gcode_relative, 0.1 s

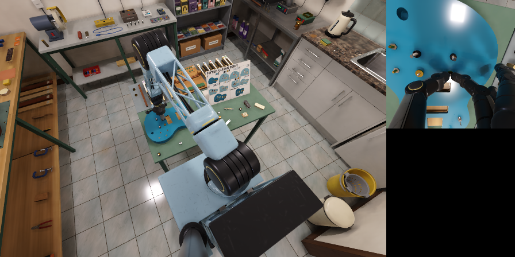R 744 68 69, 7 1 -100, 100 1 7, 2, tips 0 -14 175, 30 105 171, 0 11 177, -30 105 171. Camera -2 173 1118, 43 -23 -87, -48 -88 0

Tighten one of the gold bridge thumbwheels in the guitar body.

G91 G1 X0.1 Y0.7 Z0.0 A0.1 B-0.1 C-12.9 S0.0
